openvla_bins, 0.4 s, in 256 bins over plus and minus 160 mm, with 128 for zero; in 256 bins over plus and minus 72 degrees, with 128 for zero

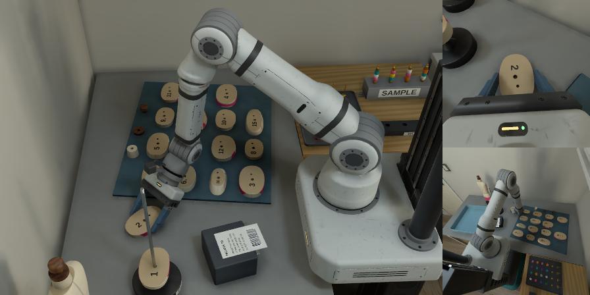R -206 194 1431, -50 86 10, -72 -48 50, 73. Base. Camera 1153, 0 -72 -70

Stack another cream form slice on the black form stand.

129 118 118 128 128 128 140 128 128 128
